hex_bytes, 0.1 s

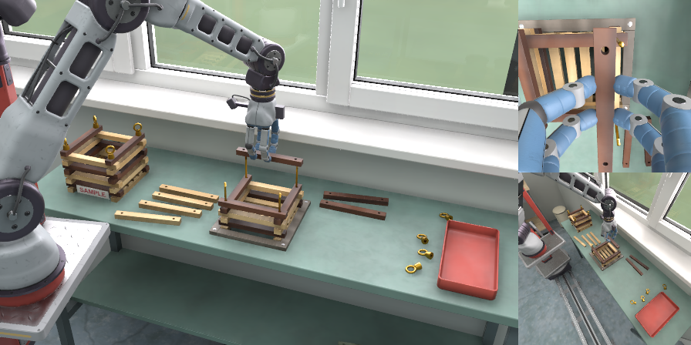R 8 703 1258, 0 100 1, 34 0 94, 12, tips 19 -13 146, 18 15 145, -18 14 146, -18 -14 145. Base. Camera 1584, 0 52 86, 100 0 0

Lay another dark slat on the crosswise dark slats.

80483480F800800800FFF800800800800800800800800800800800800800800800
